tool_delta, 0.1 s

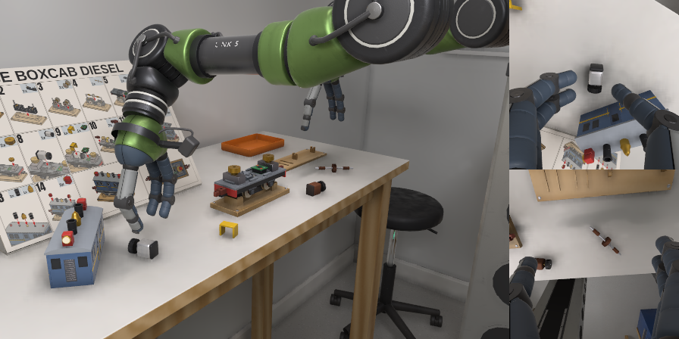R 163 220 1052, 1 100 0, 62 0 78, 126, tips 0 -75 145, 12 74 147, -12 74 147. L -157 281 628, 1 100 3, -34 3 -94, 39, tips 0 28 146, 12 -27 147, -12 -28 147. Base. Camera 351, 1 31 95, 100 -2 0

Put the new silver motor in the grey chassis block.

R499500499500500500500t500500500i500500500m500500500 L502500500500500500501t500501499i500500500m500500500 B513500499
